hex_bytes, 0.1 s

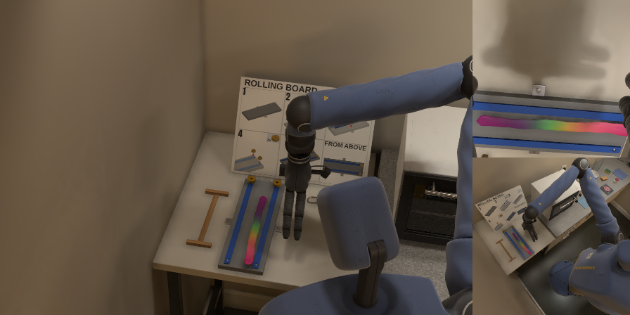R 165 1424 1517, 1 100 -1, -18 0 -98, 152, tips 0 -92 177, 15 90 178, -15 90 178. Base. Camera 1527, 0 63 78, 100 0 0

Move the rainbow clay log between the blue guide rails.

7E382180880A7F780E1A280083B7FE8007CF7FF8007CA800800800800
